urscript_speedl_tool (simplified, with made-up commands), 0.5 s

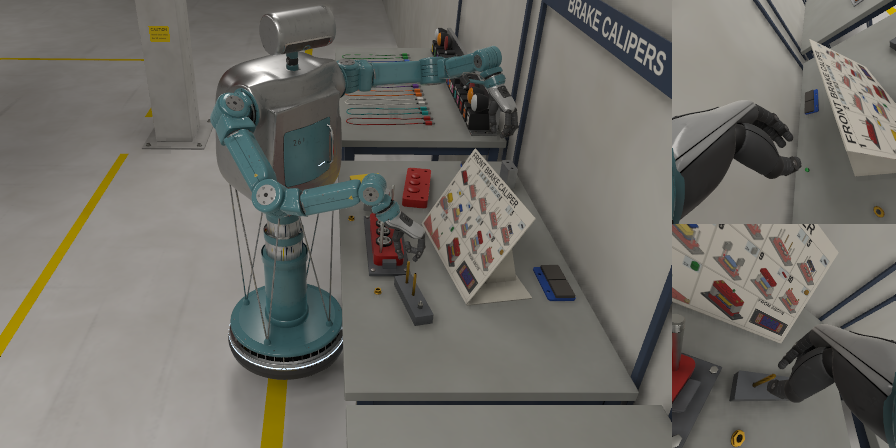R 207 955 1371, 0 100 0, 96 0 -29, 12, tips 15 27 124, 15 66 125, 6 43 74. L 510 756 1757, 0 100 0, -57 0 82, 26, tips 16 -26 124, 24 -67 125, 6 -67 125. Base. Camera 1074, 1 53 85, 100 -1 0

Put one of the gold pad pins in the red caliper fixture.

right: speedl(in_tool([-0.002, 0.002, 0.045, 0.00, 0.00, 0.00]), a=5)
right: rq_move(221)
right: set_thumb([0.000, 0.000, 0.000])
right: set_index([0.000, 0.000, 0.000])
right: set_middle([0.000, 0.000, 0.000])
left: speedl(in_tool([0.000, 0.000, 0.000, 0.00, 0.00, 0.00]), a=5)
left: rq_move(187)
left: set_thumb([0.000, 0.000, 0.000])
left: set_index([0.000, 0.000, 0.000])
left: set_middle([0.000, 0.000, 0.000])
set_base([0.000, 0.000, 0.000])
